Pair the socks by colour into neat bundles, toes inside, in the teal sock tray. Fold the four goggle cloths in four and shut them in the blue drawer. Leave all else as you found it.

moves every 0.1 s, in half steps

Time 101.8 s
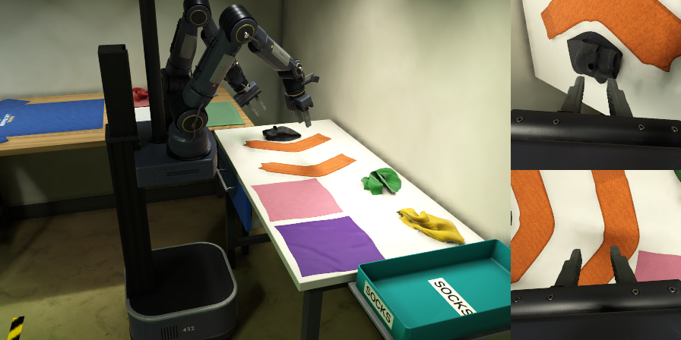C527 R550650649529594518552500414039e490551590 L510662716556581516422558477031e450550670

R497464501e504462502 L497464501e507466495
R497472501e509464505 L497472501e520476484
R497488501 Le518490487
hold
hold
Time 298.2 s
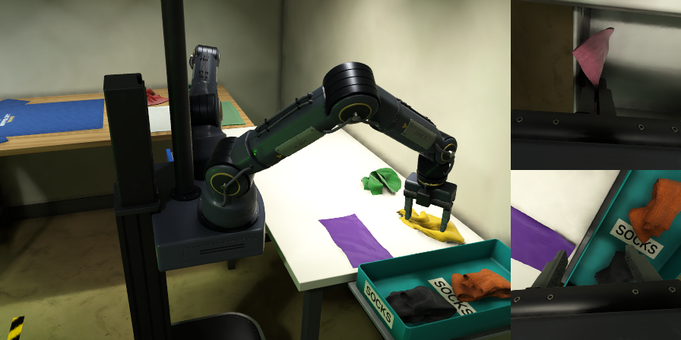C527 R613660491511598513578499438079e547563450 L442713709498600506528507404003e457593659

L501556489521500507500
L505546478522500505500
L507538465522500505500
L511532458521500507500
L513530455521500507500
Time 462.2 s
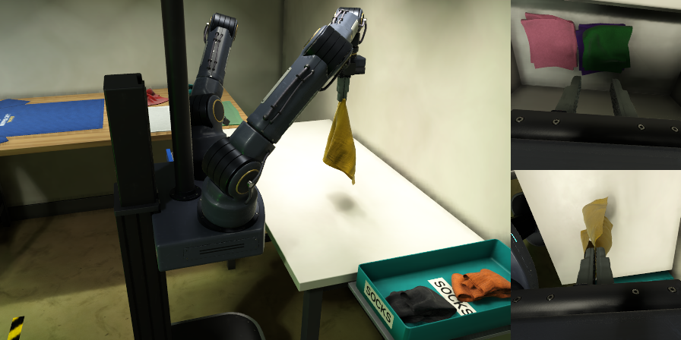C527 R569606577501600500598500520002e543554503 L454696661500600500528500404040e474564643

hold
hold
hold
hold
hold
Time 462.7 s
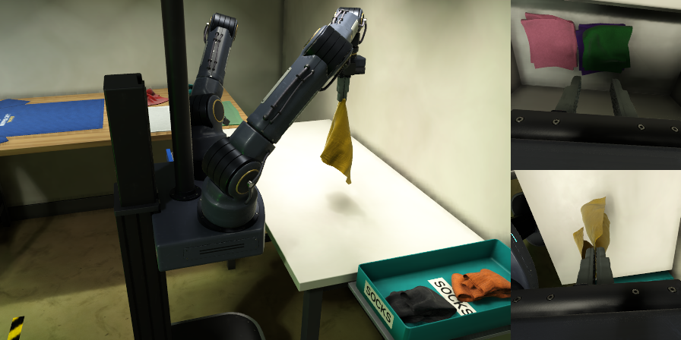C527 R569606577501600500598500520002e543554503 L454696661500600500528500404040e474564643

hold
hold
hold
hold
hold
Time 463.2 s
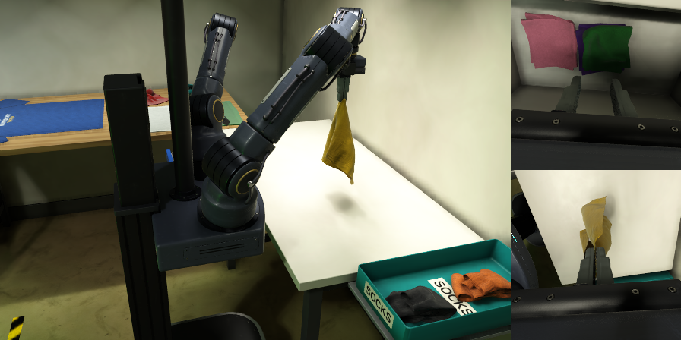C527 R569606577501600500598500520002e543554503 L454696661500600500528500404040e474564643

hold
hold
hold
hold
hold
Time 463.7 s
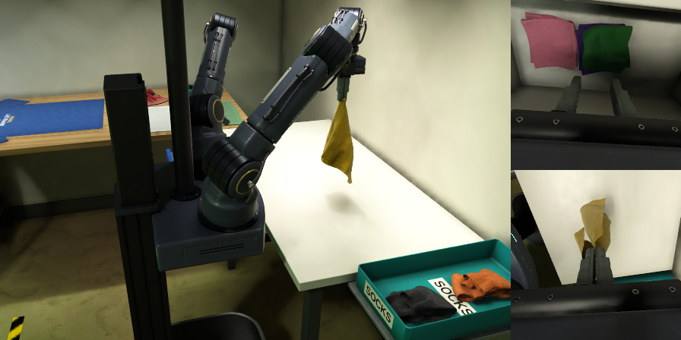C527 R569606577501600500598500520002e543554503 L454696661500600500528500404040e474564643

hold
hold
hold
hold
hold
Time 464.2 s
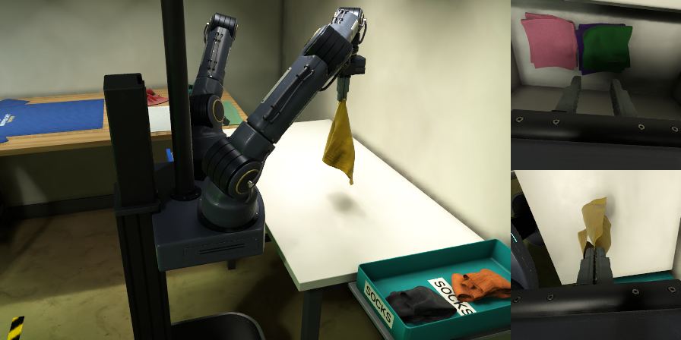C527 R569606577501600500598500520002e543554503 L454696661500600500528500404040e474564643

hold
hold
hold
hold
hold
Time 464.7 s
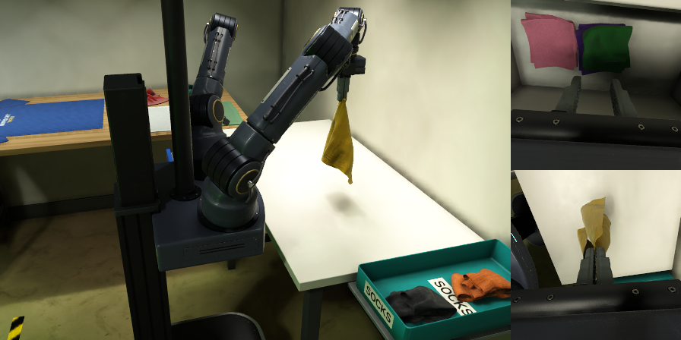C527 R569606577501600500598500520002e543554503 L454696661500600500528500404040e474564643

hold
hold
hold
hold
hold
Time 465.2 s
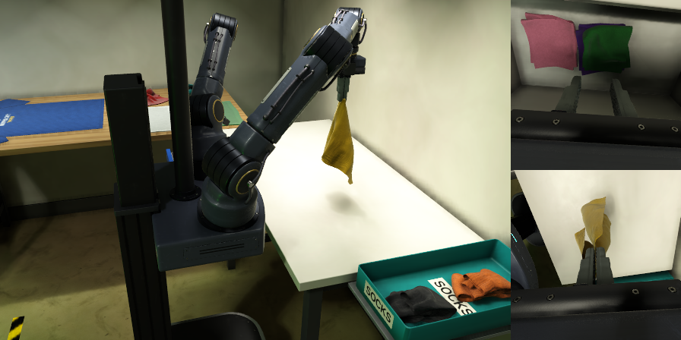C527 R569606577501600500598500520002e543554503 L454696661500600500528500404040e474564643

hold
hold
L504494488498502499503
L509490475498506499505
L511484463496508498500
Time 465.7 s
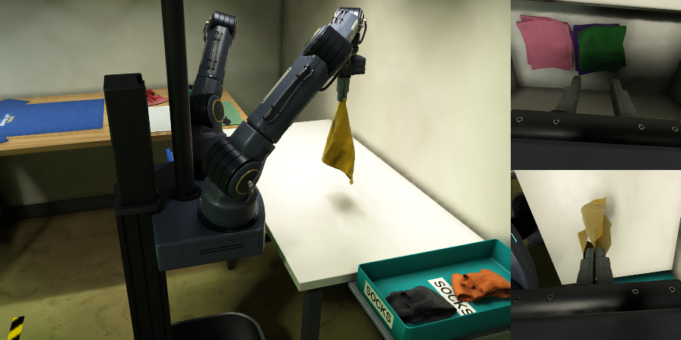C527 R569606577501600500598500520002e543554503 L455695659500600499526499403040e474562642

L514482453494510499509
L519480449494512499500
L519480449494512499500
L514484458496510498500e510484481
L509488471498506499500e509490487
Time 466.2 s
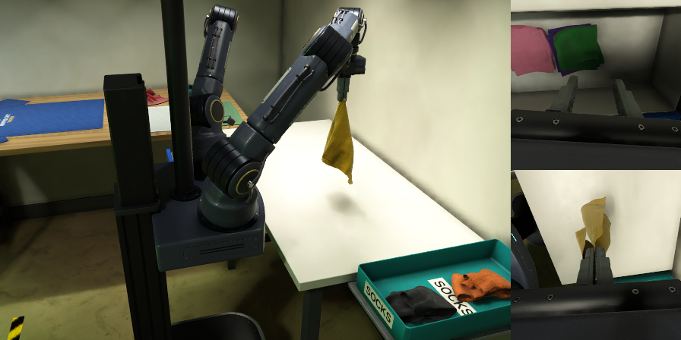C527 R569606577501600500598500520002e543554503 L460690646501600494516494401049e475556636

L504494484498504499500e506494494
Le503500499
hold
L498498499
hold
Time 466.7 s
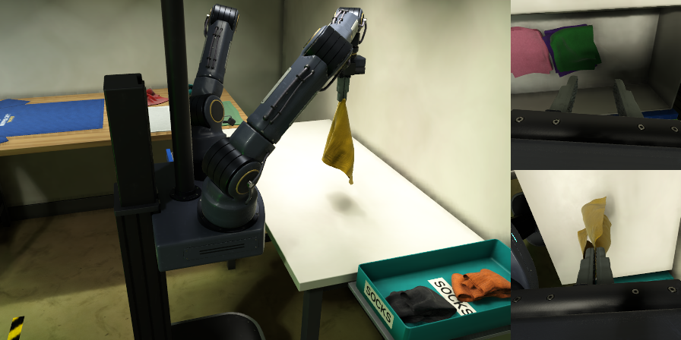C527 R569606577501600500598500520002e543554503 L460689645501600493514493401049e476556635

hold
hold
hold
hold
hold
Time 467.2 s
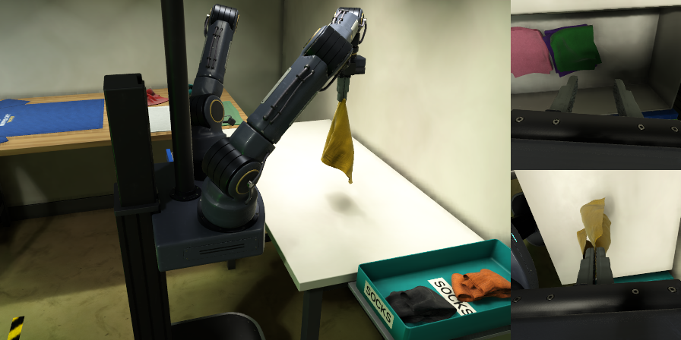C527 R569606577501600500598500520002e543554503 L460689645501600493514493401049e476556635

hold
hold
hold
hold
hold
R499498497500492500500 L512484502501502498500
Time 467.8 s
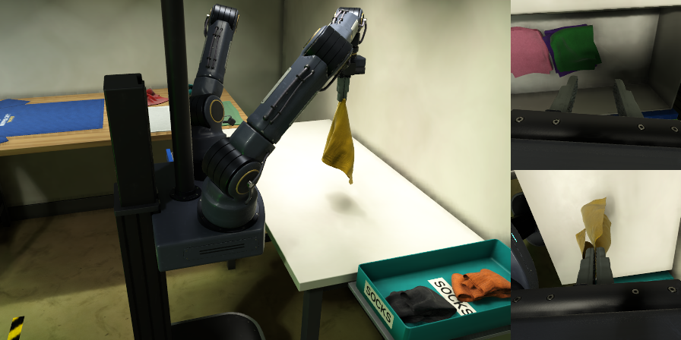C527 R569606577501600500598500520002e543554503 L460689645501600493514493401049e476556635

R499498497500484500500 L527470505502506496500
R502500496500478500500 L541456509505512496500
R502500496500470500500 L553444511507516492500
R500498496500468500500 L558444511506518489500
R499498497500466500500 L558446511504518488500
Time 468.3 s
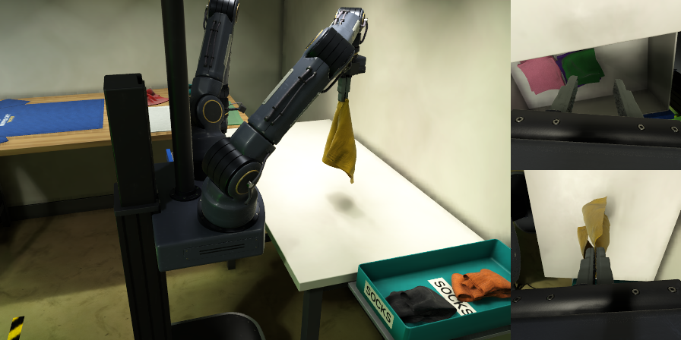C527 R570606577500600500590500545002e544555503 L474676648508600497500497400049e477546622

R502498496500466500500 L557452513505520487500
R504500497500468500500 L556458510505520487500
R504498497500468500500 L561462506503522486500
R503498495500468500500 L562466499501524485500
R503498495500468500500 L563466493499526481500
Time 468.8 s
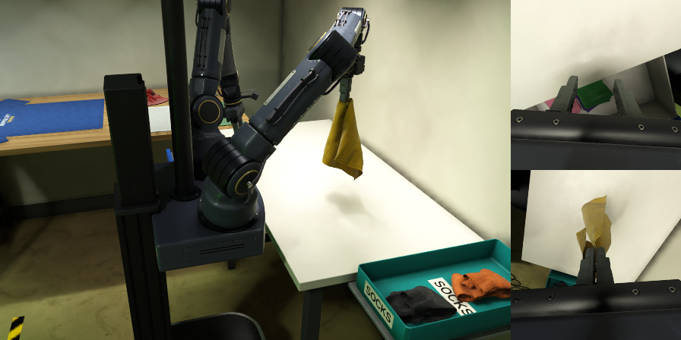C527 R571606577500600499573500568002e546557503 L489666651519598497482501402049e471540614

R504498497500470500500 L560470487497526480500
R504498497500470500500 L559472484494526481500
R504500497500472500500 L557476479492524482500
R503500495500472500500 L559478475490524481500
R503498495500474500500 L555480475488524480500
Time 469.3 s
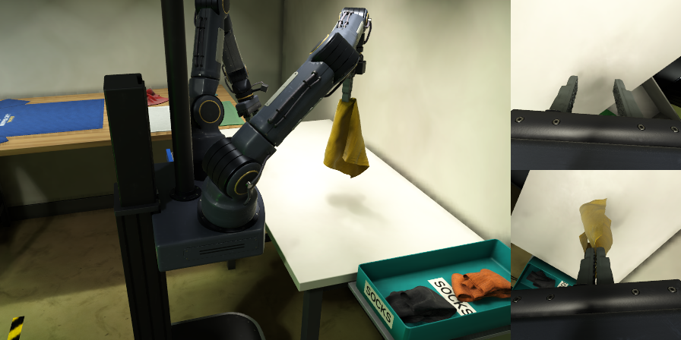C527 R572606577500600499549501587002e547558503 L507659646535592483456500410049e469540614

R503498495500476500500 L553480474488524480500
R504500497500476500500 L552480471488524480500
R505498496500474500500 L551482469488524480500
R503498495500474500500 L552486467487524482500
R502498496503474499500 L554486463485524481500e536516517
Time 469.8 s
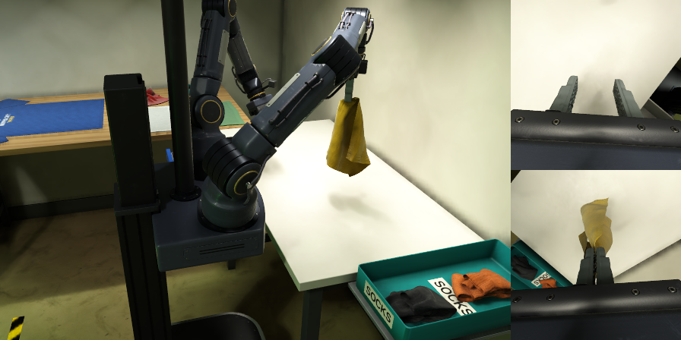C527 R574606576500600499527501596002e548559503 L522655638544581463436499423049e474543618

R504498497502474501500 L552486462485524481500
R505498496500476500500 L550488461484522482500
R505498496500474500500e511510501 L550490459483520482500
R502498496500474500500 L549492456480520482500
R503500495500476500500 L546492452479520484500
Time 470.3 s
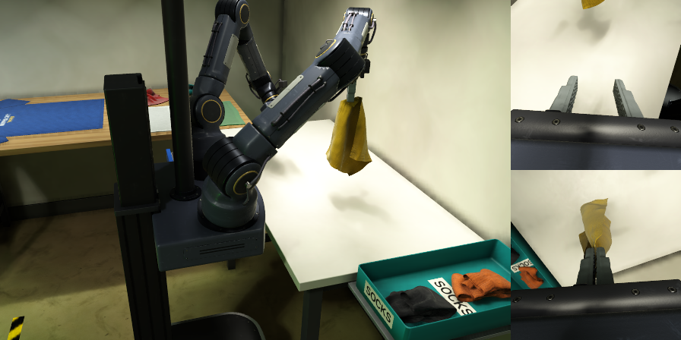C527 R575606576500600500505500600002e550561503 L535652628547567443423500436049e484548623

R502500496500478500500 L545492451479520484500
R502498496500478500500 L544492449479520484500
R505498496500478500500 L542494448478520486500
R505498496500480500500 L541494445477520488500
R502498496501482498500 L539494444477518488500
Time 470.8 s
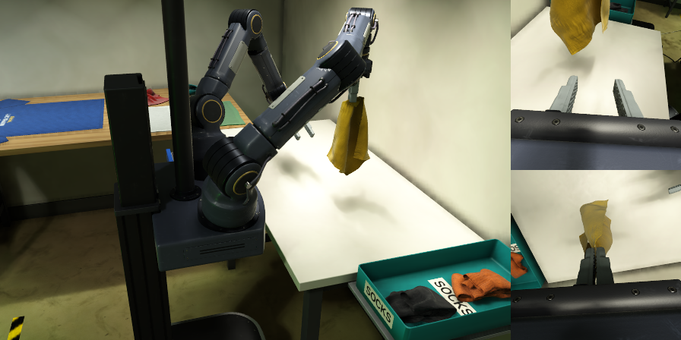C527 R577606576500600499482501598002e551562503 L549651613540544420411499455049e494557629

R502498496501482498500 L537496445477518488500
R502498496500484500500 L527498453481514490500e541536509
R502498496500490500500 L518498467486510492500
R499498497500494500500 L510498482
R497498496500498500500 L502498492
